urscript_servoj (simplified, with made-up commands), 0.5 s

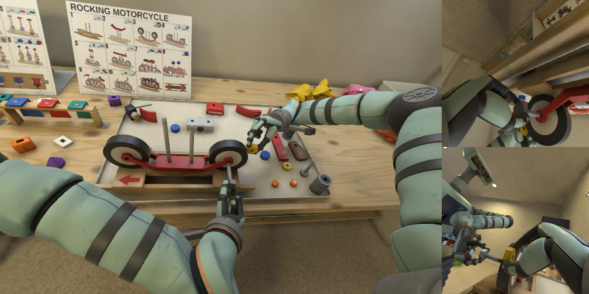R joints 104 78 -123 77 -17 120 39, 476 -279 124, -49 71 -50, 23 66 72, 12, tips 12 22 105, 13 56 105, 6 38 53. L joints 111 13 -94 120 40 -92 -5, 407 -188 92, 92 -40 5, 21 58 78, 10, tips 13 -23 104, 14 -54 105, 5 -38 53. Torso joints 115. Base. Head -25 31. Camera 237 -40 453, 58 -36 -73, -39 -91 13
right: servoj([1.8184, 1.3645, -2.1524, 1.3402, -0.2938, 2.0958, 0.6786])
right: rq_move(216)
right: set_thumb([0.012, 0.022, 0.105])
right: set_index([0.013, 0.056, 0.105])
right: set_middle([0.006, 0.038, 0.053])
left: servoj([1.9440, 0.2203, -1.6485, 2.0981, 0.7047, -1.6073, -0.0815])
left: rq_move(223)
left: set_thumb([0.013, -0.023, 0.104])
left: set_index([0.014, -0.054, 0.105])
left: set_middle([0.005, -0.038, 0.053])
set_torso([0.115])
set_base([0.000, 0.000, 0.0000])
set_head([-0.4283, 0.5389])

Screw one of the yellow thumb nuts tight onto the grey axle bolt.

right: servoj([1.8190, 1.3636, -2.1520, 1.3406, -0.2921, 2.0937, 0.6803])
right: rq_move(255)
right: set_thumb([0.013, 0.036, 0.101])
right: set_index([0.015, 0.042, 0.101])
left: servoj([1.9517, 0.2317, -1.6516, 2.0658, 0.6842, -1.5438, -0.1132])
left: rq_move(255)
left: set_thumb([0.015, -0.037, 0.100])
left: set_index([0.015, -0.041, 0.102])
left: set_middle([0.005, -0.038, 0.052])
set_head([-0.4261, 0.5389])
